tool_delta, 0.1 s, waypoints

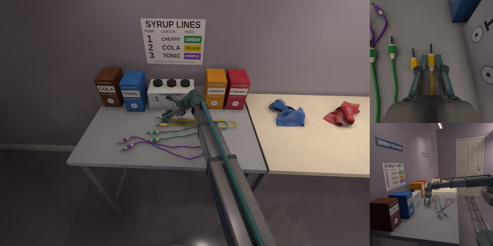R -120 671 739, -77 64 6, 6 -3 100, 19. Base. Head 2 44. Camera 1523, 0 70 72, 100 0 0

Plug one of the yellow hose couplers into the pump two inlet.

R510504489471512505481 B500499500 E504500
